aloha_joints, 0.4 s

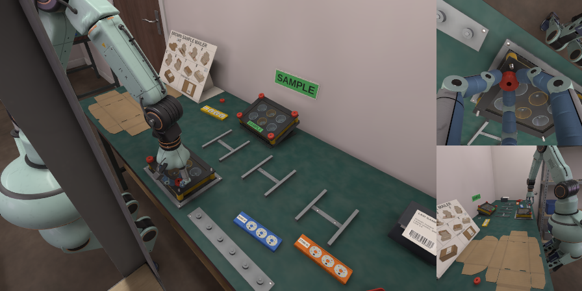R joints 58 22 120 15 33 -162, 196 -356 103, 0 -1 -100, -4 100 -1, 20, tips 0 -19 146, 16 9 146, -15 8 146. Torso joints 227. Base. Camera -36 -849 694, 48 59 -65, 76 -65 -4
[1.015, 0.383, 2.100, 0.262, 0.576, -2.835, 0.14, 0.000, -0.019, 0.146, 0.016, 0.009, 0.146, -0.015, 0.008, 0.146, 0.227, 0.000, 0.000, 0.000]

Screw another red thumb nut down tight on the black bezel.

[1.016, 0.396, 2.109, 0.271, 0.555, -2.846, 0.04, 0.000, -0.008, 0.141, 0.001, -0.001, 0.138, -0.001, -0.001, 0.138, 0.227, 0.000, 0.000, 0.000]
